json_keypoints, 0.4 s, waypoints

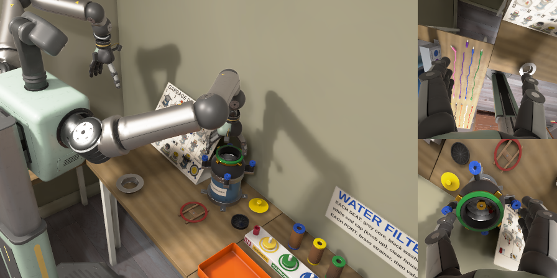R 559 -368 255, 1 4 -100, -57 82 3, 122, tips 0 -71 145, 23 69 146, 0 69 146, -23 69 147. L 477 237 348, -1 0 -100, 0 -100 0, 126, tips 0 76 145, 23 -74 147, 0 -74 147, -23 -74 147. Base. Camera -437 -1033 1201, 64 48 -60, 64 -76 7
{"right": {"points": [558.4, -372.2, 374.6, 599.7, -425.9, 252.8, 519.2, -309.2, 256.7], "thumb": [0.0, -70.6, 144.8], "index": [23.0, 69.2, 146.3], "middle": [0.0, 69.0, 146.1], "ring": [-23.0, 68.9, 146.9]}, "left": {"points": [477.7, 237.1, 467.9, 477.1, 163.5, 348.3, 477.1, 309.6, 347.6], "thumb": [0.0, 75.7, 144.9], "index": [23.0, -74.0, 146.6], "middle": [0.0, -74.0, 146.6], "ring": [-23.0, -74.0, 146.6]}, "base": [0.0, 0.0, 0.000]}

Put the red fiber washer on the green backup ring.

{"right": {"points": [468.4, -366.8, 363.1, 495.3, -429.4, 241.6, 443.2, -297.7, 244.7], "thumb": [0.0, -70.5, 144.9], "index": [23.0, 68.9, 146.4], "middle": [0.0, 68.9, 146.2], "ring": [-23.0, 68.9, 147.0]}, "left": {"points": [476.7, 236.4, 468.5, 476.2, 162.8, 348.8, 476.2, 308.9, 348.2]}}
